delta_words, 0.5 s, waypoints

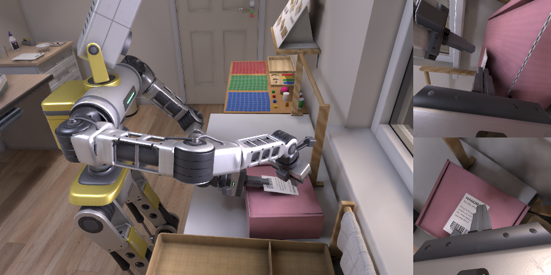R 242 657 717, 32 91 27, 65 0 -76, 0. L 153 684 747, 98 17 -4, -17 98 0, 0. Base. Camera 810, -3 55 83, 100 6 0

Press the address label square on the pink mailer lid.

R right 2 down 6 away 11 tipaway 0 open 1 L right 0 open 5 B500500500
